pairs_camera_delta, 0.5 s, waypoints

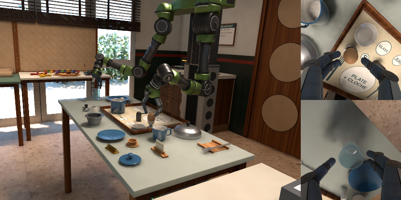R -433 -97 1871, -5 97 23, 25 -21 95, 75, tips 0 -47 145, 12 46 147, -12 46 147. L 6 68 1279, -5 97 23, -87 -15 47, 49, tips 0 34 145, 12 -33 146, -12 -33 147. Base. Camera 448, 5 -97 -23

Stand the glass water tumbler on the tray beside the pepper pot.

R: position x=-2 y=+25 z=+6 rotation rx=+0.0 ry=+0.0 rz=+0.1 grip=-9 thumb thumb_x=+0 thumb_y=+5 thumb_z=+0 index index_x=+0 index_y=-4 index_z=+0 middle middle_x=+0 middle_y=-5 middle_z=+0 | L: position x=-14 y=-5 z=-74 rotation rx=-1.3 ry=-2.2 rz=+0.1 grip=-12 thumb thumb_x=+0 thumb_y=-6 thumb_z=+0 index index_x=+0 index_y=+7 index_z=+0 middle middle_x=+0 middle_y=+7 middle_z=+0 | base forward=+0 left=+0 turn_left=+0.0
